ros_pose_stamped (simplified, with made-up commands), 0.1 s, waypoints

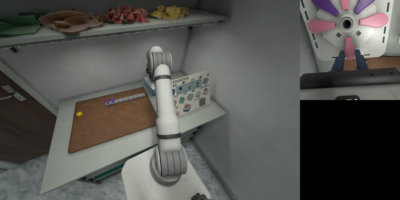R 710 -218 128, 0 0 -100, -100 -5 0, 27. Base. Camera -4 117 707, 61 -28 -74, -41 -91 0
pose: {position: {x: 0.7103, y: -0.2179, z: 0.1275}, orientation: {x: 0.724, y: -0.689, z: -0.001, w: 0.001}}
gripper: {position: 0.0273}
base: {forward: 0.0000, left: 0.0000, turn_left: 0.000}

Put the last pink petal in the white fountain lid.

pose: {position: {x: 0.7105, y: -0.2179, z: 0.1182}, orientation: {x: 0.722, y: -0.692, z: -0.001, w: -0.001}}
gripper: {position: 0.0000}
base: {forward: -0.0005, left: 0.0000, turn_left: 0.000}
